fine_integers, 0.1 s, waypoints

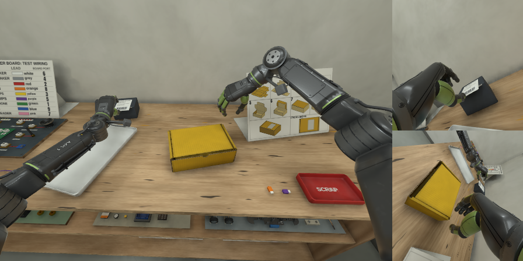R 613 -160 162, 24 0 -97, -6 100 -1, 36, tips 15 21 124, 21 73 125, 4 72 125, -13 73 122, -27 76 109. L 763 351 112, 81 10 -57, -57 -8 -82, 19, tips 15 -23 124, 15 -71 125, 6 -44 74, -10 -40 66, -21 -39 59. Base. Head -2 39. Camera 109 -3 483, 78 -3 -63, -4 -100 0
61330,-16002,16244,-861,28978,-78,3647,1480,2091,12419,2080,7252,12535,408,7224,12525,-1259,7324,12153,-2734,7559,10946,76347,35058,11220,-17300,15208,-7941,1933,1534,-2296,12443,1543,-7085,12550,642,-4373,7379,-982,-4045,6596,-2146,-3899,5937,0,0,0,-372,6792

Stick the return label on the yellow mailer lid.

61387,-16007,16207,-720,29030,-73,3631,1491,2064,12422,2076,7185,12549,407,7267,12445,-1263,7259,12150,-2713,7487,10938,77918,35314,8850,-17346,15171,-7985,2177,1540,-2123,12472,1524,-7248,12569,632,-4384,7393,-995,-4001,6629,-2091,-3912,5947,-30,14,4,-193,6792
